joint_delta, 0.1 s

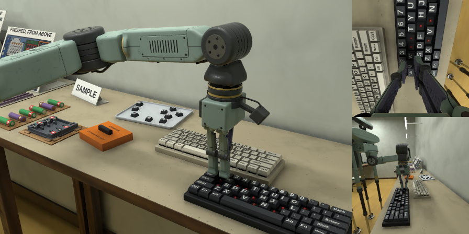R joints -20 94 82 99 84 97 -6, 670 -258 59, 0 0 -100, -96 -27 0, 14. Torso joints 605. Base. Camera 190 -694 436, 59 71 -39, 77 -64 -1

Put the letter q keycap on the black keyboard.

R499495506505505495497494 B500500500
